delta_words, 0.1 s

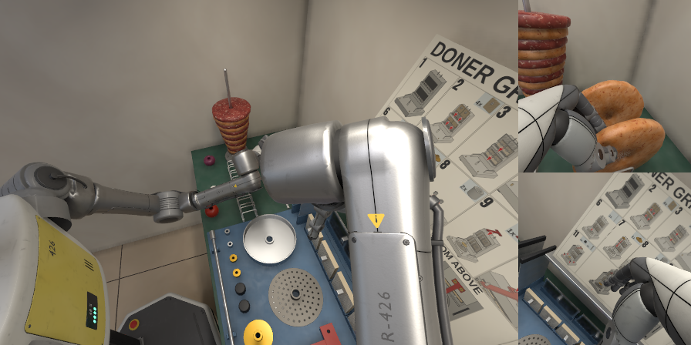R 127 389 233, 0 100 0, 88 0 47, 104, tips 9 -10 133, 25 112 135, 7 113 135, -11 113 131. L 35 750 719, 62 76 18, 29 -1 -96, 13, tips 16 -33 134, 17 -62 134, 6 -62 135, -11 -62 130. Base. Camera 899, -3 75 66, 100 4 0

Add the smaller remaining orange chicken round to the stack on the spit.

R right 0t500500500m500500500r500500500 L near 1 tipaway 0 close 12t505462482i504523490m500513495r500504499 B500500500
